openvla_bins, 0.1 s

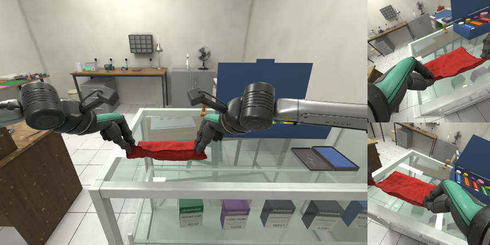R 44 68 464, -35 79 50, 1 -53 85, 0, tips 14 40 125, 24 46 124, 5 46 125, -10 43 56, -22 42 51. L -150 66 457, 34 79 51, -1 54 -84, 0, tips 15 -40 125, 24 -50 125, 6 -48 125, -10 -43 56, -22 -41 51. Base. Head 0 23. Camera 365, 0 -89 -46

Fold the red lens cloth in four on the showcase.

128 130 127 128 128 128 0 128 128 128 128 128 128 128 128 128 128 128 128 128 128 128 128 130 127 128 128 128 0 128 128 128 128 128 128 128 128 128 128 128 128 128 128 128 128 128 128 128 128
